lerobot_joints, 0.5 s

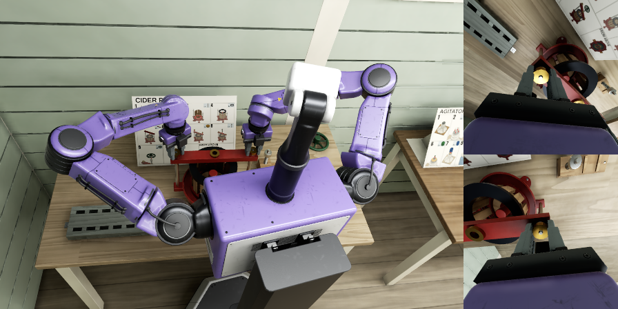R joints 132 29 55 123 96 74 60, 379 -78 272, 0 0 -100, -9 -100 0, 29. L joints 130 50 51 122 -47 -87 -69, 421 188 273, 0 1 -100, 42 -91 -1, 29. Torso joints 801. Base. Camera -317 287 1198, 58 -24 -78, -27 -96 9
{"right_j1.pos": 131.9, "right_j2.pos": 29.1, "right_j3.pos": 54.9, "right_j4.pos": 123.0, "right_j5.pos": 95.8, "right_j6.pos": 74.3, "right_j7.pos": 60.1, "right_grip.pos": 31, "left_j1.pos": 129.9, "left_j2.pos": 50.2, "left_j3.pos": 51.4, "left_j4.pos": 121.9, "left_j5.pos": -46.7, "left_j6.pos": -86.7, "left_j7.pos": -69.5, "left_grip.pos": 31, "t1.pos": 801.0, "forward.pos": 0.0, "left.pos": 0.0, "turn_left.pos": 0.0}

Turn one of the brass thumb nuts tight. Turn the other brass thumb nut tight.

{"right_j1.pos": 134.5, "right_j2.pos": 27.4, "right_j3.pos": 52.7, "right_j4.pos": 123.1, "right_j5.pos": 99.1, "right_j6.pos": 71.9, "right_j7.pos": 129.1, "right_grip.pos": 24, "left_j1.pos": 119.3, "left_j2.pos": 54.3, "left_j3.pos": 62.8, "left_j4.pos": 121.8, "left_j5.pos": -48.4, "left_j6.pos": -95.2, "left_j7.pos": -133.9, "left_grip.pos": 25, "t1.pos": 800.3, "forward.pos": 0.0, "left.pos": 0.0, "turn_left.pos": 0.0}
